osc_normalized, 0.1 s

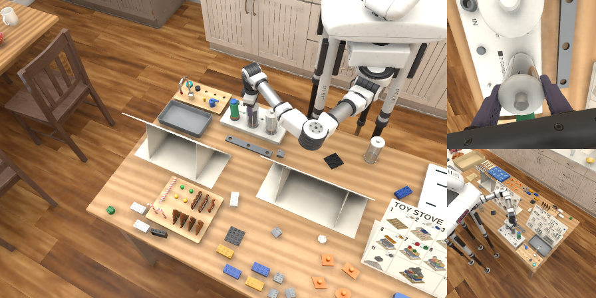R 258 -468 981, 0 0 -100, 98 -21 0, 55. Base. Camera 1329 -351 2249, -55 -14 -82, -14 99 -8

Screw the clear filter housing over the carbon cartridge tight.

[0.000, 0.000, 0.000, 0.000, 0.000, 0.000, -0.29, 0.000, 0.000, 0.000]
